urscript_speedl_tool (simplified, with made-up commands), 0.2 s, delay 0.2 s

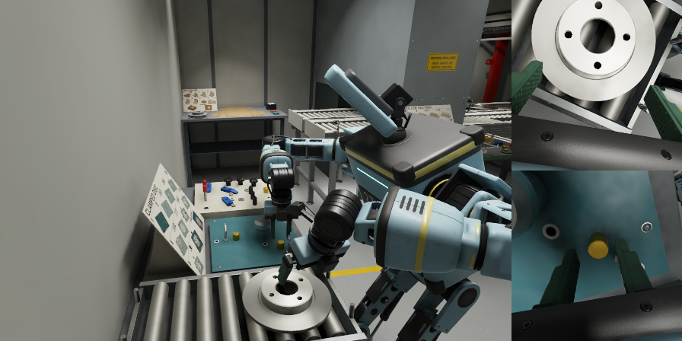R 79 578 947, 0 100 0, 100 0 -1, 40. L 107 453 591, -18 89 42, 91 0 40, 110. Base. Camera 622, 0 34 94, 100 1 0

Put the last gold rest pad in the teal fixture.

right: speedl(in_tool([0.196, -0.027, -0.076, 0.01, 0.00, 0.24]), a=5)
right: rq_move(162)
left: speedl(in_tool([0.000, 0.000, 0.000, 0.00, 0.00, 0.00]), a=5)
left: rq_move(0)
set_base([0.000, 0.000, 0.00])
